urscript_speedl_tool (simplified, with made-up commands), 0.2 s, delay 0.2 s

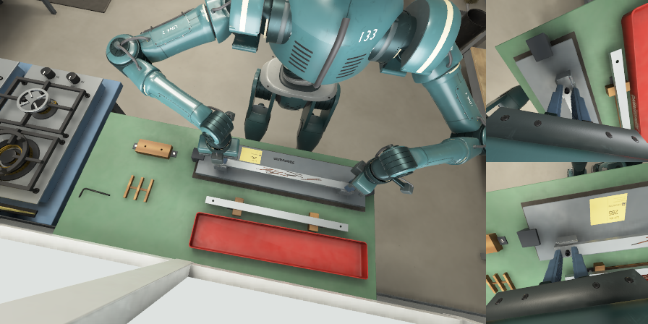R -33 672 261, 0 100 1, 99 0 -11, 19. L 390 672 181, -1 100 -1, -70 -1 -71, 17. Base. Camera 770, 6 93 35, 100 -6 0

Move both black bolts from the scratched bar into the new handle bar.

right: speedl(in_tool([0.001, 0.000, -0.001, 0.01, 0.02, 2.18]), a=5)
right: rq_move(221)
left: speedl(in_tool([-0.003, 0.001, -0.001, -0.03, -0.01, 2.24]), a=5)
left: rq_move(222)
set_base([0.000, 0.000, 0.00])
